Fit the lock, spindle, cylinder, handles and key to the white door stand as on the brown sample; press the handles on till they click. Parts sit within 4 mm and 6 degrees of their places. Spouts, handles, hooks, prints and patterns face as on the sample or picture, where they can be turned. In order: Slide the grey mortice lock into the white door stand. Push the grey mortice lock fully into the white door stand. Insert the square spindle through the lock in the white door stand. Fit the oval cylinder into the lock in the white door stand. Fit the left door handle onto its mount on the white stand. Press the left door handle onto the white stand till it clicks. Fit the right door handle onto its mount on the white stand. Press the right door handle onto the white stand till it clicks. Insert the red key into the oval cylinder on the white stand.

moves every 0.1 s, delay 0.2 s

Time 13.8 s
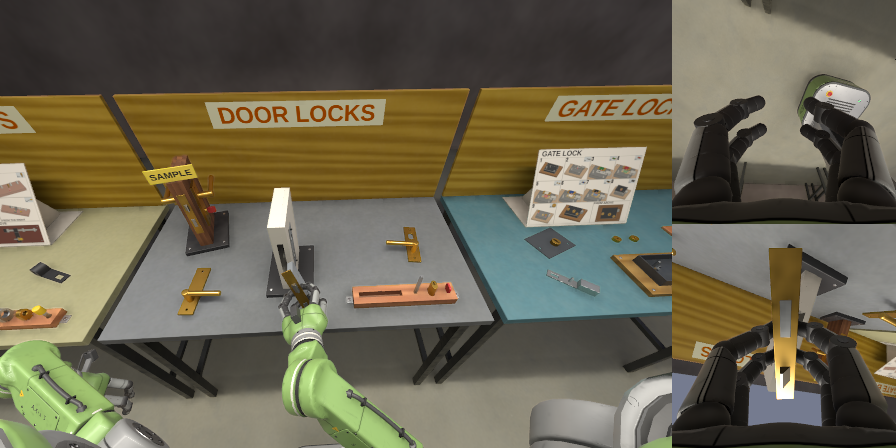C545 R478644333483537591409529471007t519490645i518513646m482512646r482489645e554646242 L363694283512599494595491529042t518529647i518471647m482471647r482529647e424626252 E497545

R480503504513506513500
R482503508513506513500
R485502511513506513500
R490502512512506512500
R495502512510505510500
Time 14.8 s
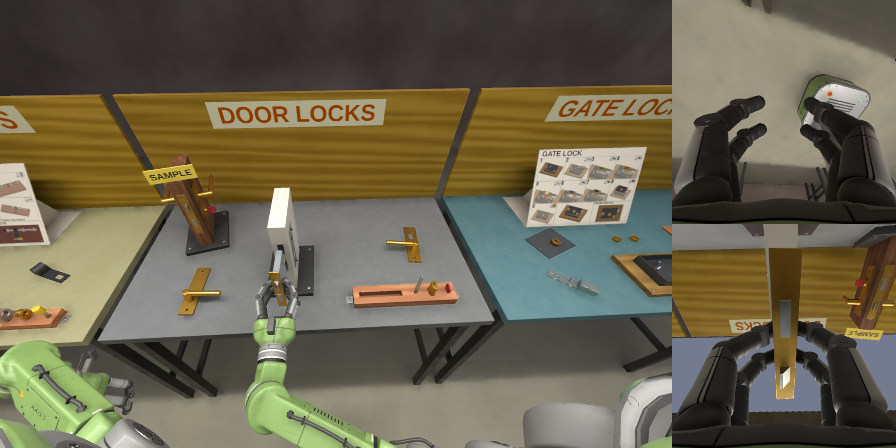C545 R465645339494497600400500494007t519490645i518513646m482512645r482489645e540647248 L363694283512599494595491529042t518529647i518471647m482471647r482529647e425626252 E497545

hold
hold
R502500500
hold
R501500499
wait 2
R502498504500499500500
R502497509499498499500
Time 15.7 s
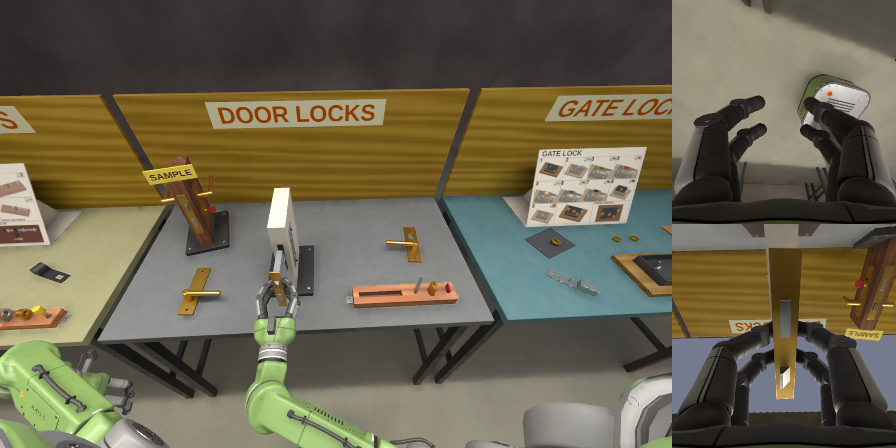C545 R465645339494498600400500494007t519490645i518513646m482512645r482489645e540647248 L363694283512599494595491529042t518529647i518471647m482471647r482529647e425626252 E497545

R502497510499498499500
R501498510
R501499512
R500499517500500500500
R500499520
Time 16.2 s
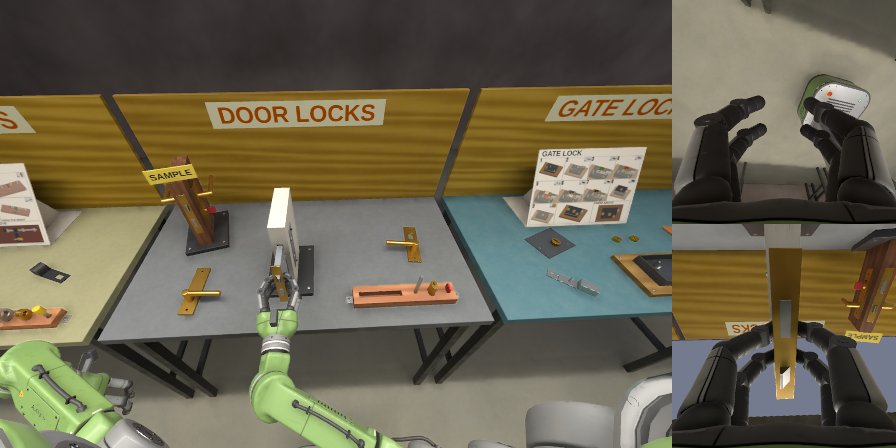C545 R465645344492499600400502492007t519490645i518513646m482512645r482489645e540647248 L363694283512599494595491529042t518529647i518471647m482471647r482529647e424626252 E497545

R500499521
R500499521
R500499519
R501498511
R501499503i500447449
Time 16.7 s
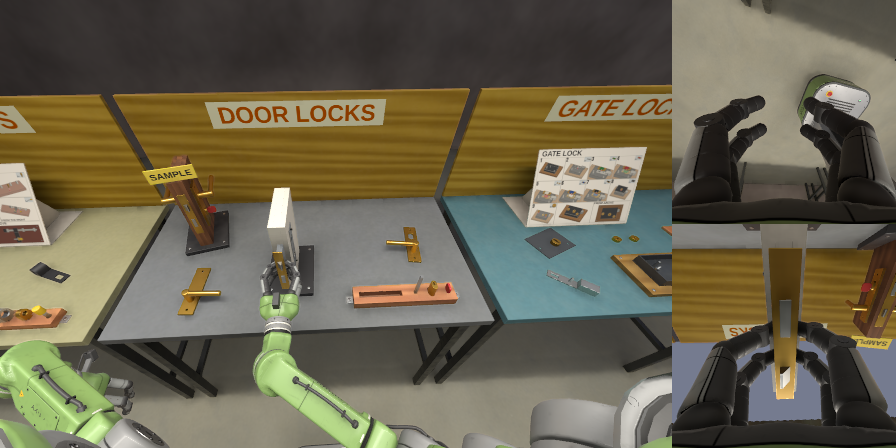C545 R465645354492500600400502492007t519490645i518513646m482512645r482489645e536646252 L363694283512599494595491529042t518529647i518471647m482471647r482529647e425626252 E497545

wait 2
R501500500t499531480i500454465m500455466r500542469
Rt500511495i500481492m500482492r500517493
Rt500499500i500500501m500500501r500500501
R501499500t500499500i500501500m500501500r500499500
Rt500499499i500501499m500501499r500499499
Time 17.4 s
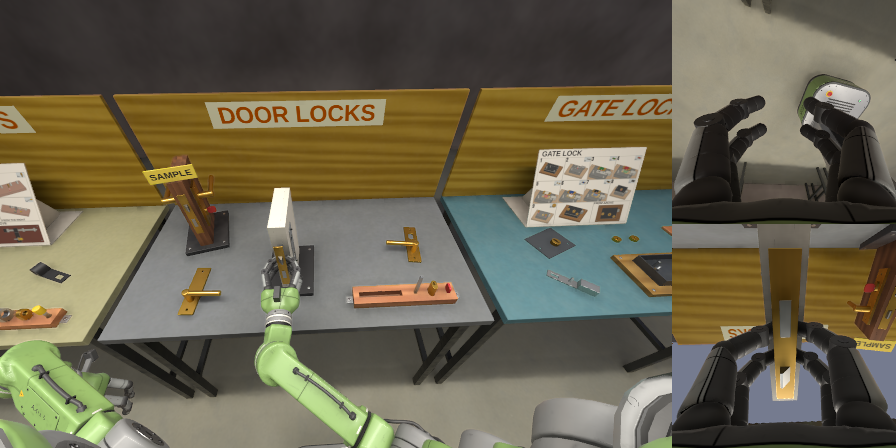C545 R465645357492500600400502492008t518489645i518513646m482513646r482488645e535645253 L363694283512599494595491529042t518529647i518471647m482471647r482529647e425626252 E497545

Rt500499499i500501499m500501499r500499499
Rt500495500i500505500m500505500r500495500
Rt500489501i500509500m500509500r500490500
Rt500488502i500511501m500509501r500488501
Rt500489501i500507500m500505500
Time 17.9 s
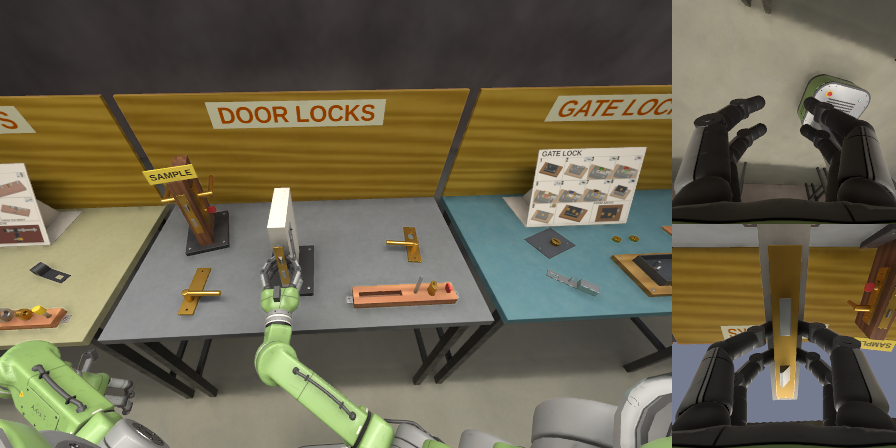C545 R465644358492499600400502492015t519485645i518516646m482516646r482485645e535645254 L363694283512599494595491529042t518529647i518471647m482471647r482529647e425626252 E497545

R501501498t500496500i500501500r500496501
R502501489t500501500i500499500r500498501
R503501480t500503500r500501500
R507503479
R512504484
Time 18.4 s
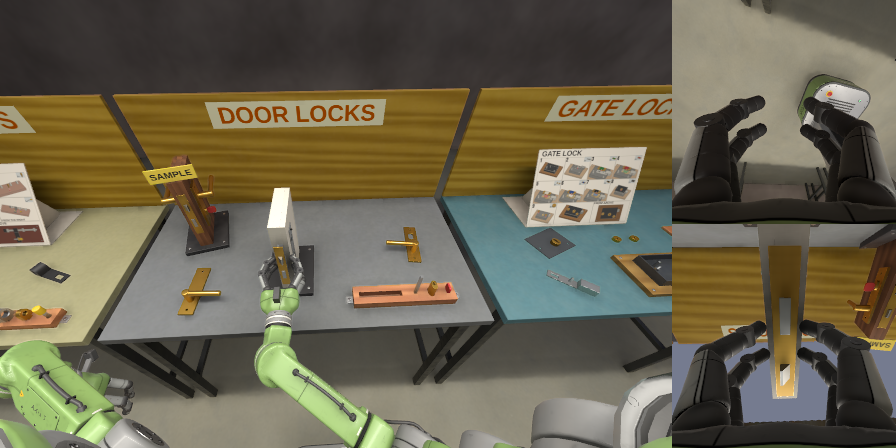C545 R465644356492499600400502492035t519474646i518525646m482524646r482474646e536646253 L363694283512599494595491529042t518529647i518471647m482471647r482529647e425626252 E497545

R514506494r500501500
R514506504
R509504511
R504501513
R500500515
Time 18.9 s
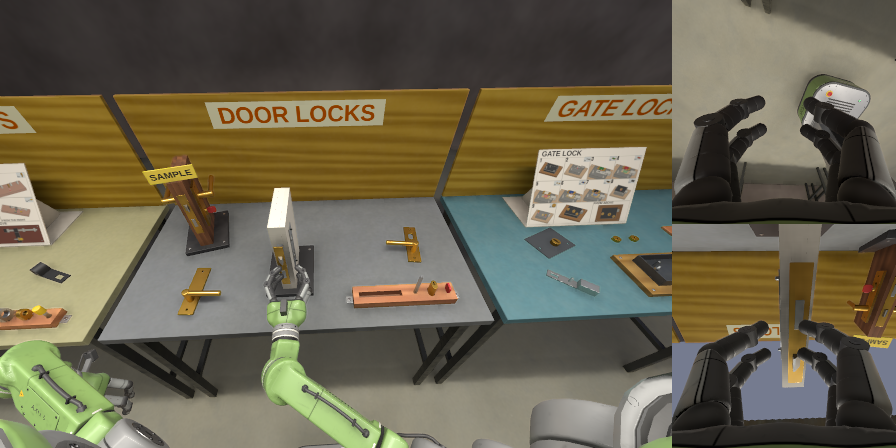C545 R470647351492499600400502492033t519476646i518524646m482524646r482476646e542647249 L363694283512599494595491529042t518529647i518471647m482471647r482529647e424626253 E497545

R500500514
R500500509i500500501
hold
hold
hold
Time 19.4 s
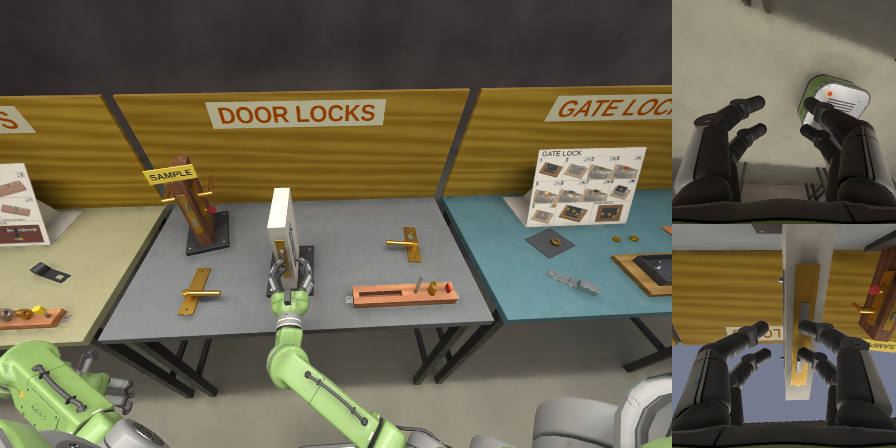C545 R471647357492499600400502492032t519476646i518524646m482524646r482476646e540647251 L363694283512599494595491529042t518529647i518471647m482471647r482529647e425626253 E497545

R502500491501499499500t500502500i500498500m500498500r500502500 L503498504501505500500
R503500481502497497500t500505499i500493498m500493498r500507498 L506496507502511500500
R504501481502493493500t500519493i500473489m500473489r500527489 L508493509504515501500
R505501489503489490500t500531484i500457475m500457475r500543475 L509492509504517501500
R507503497503487487500t500495502i500508503m500507503r500493503 L510492509504518500500
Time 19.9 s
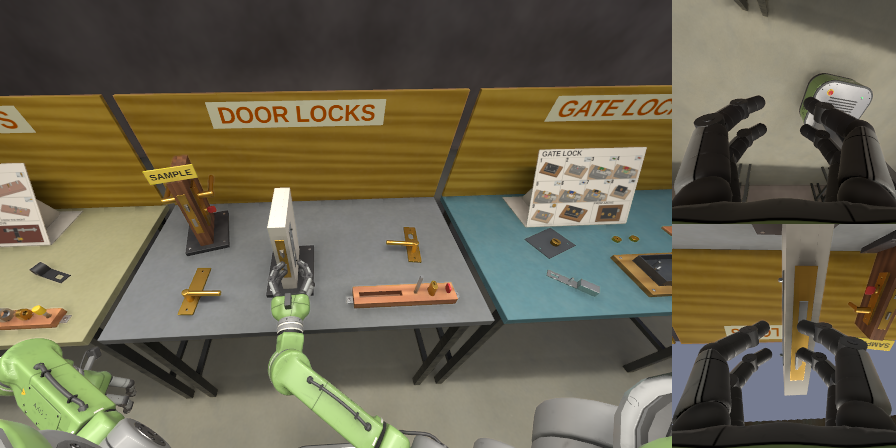C545 R471647353490499599401504490028t519478646i518521646m482522646r482478646e543647249 L364693285511599494597490522042t518529647i518471647m482471647r482529647e426626252 E497545

R509506501503487486500t500486506m500517507r500483507 L510493511505518500500
R510506503503487486500 L510493511505518501500
R512506504504488486500 L510492510504518501500
R515504505506488486500 L511492510504518501500
R516504505507489486500r500499500 L510492510505518501500
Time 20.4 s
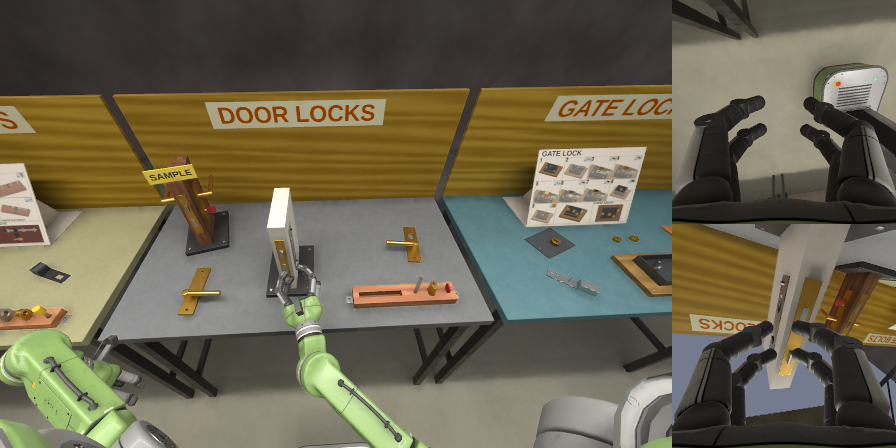C545 R474649351468499595409527469023t519480646i518519646m482519646r482481646e553647242 L369689291509600499599491489042t518529647i518471647m482471647r482529647e430626252 E497545

R517504506508490486500 L510492510505518501500
R517504507510491486500 L511492510505518500500
R517506507510491485500 L511493510504518501500
R516508508509492485500 L511492510505518501500
R515511508507493484500 L511492509505518501500
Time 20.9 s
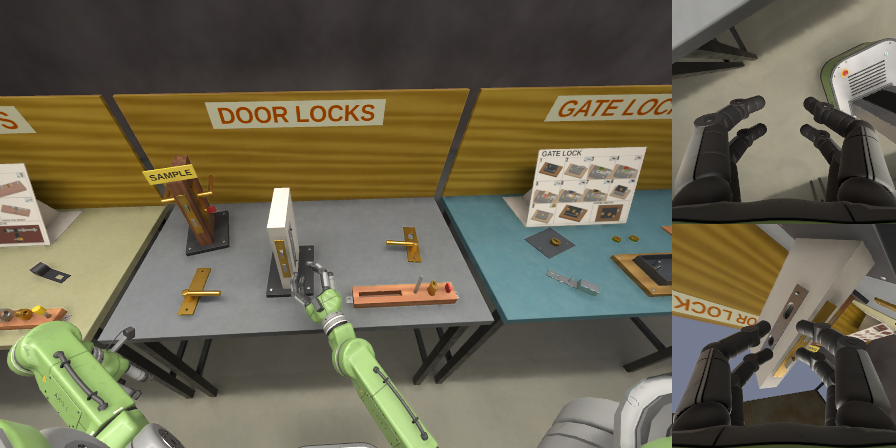C545 R481651354450498587426553459027t519478647i518522646m482522646r482478646e555646236 L374684296507600505590496456042t518529647i518471647m482471647r482529647e433627251 E497545

R514512509506492484500 L511492509505518501500
R514514509504492483500 L511494509504518501500
R514514509503492483500 L511493510505518502500
R514511508503491483500 L511493510505518502500e505505498
R515507508502491483500 L512494509505517501500
